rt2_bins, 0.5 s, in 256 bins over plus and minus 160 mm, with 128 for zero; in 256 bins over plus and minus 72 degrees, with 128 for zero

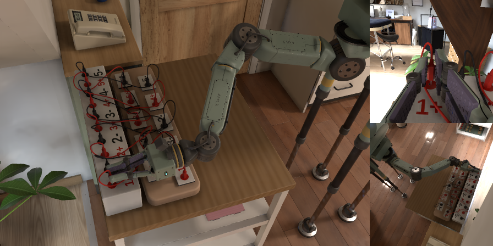R 1025 214 139, 100 3 -7, 3 -100 3, 11. Base. Camera 1041 749 920, -23 -62 -75, -95 30 4

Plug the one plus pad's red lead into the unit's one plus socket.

0 128 128 120 128 128 128 255 128 128 128
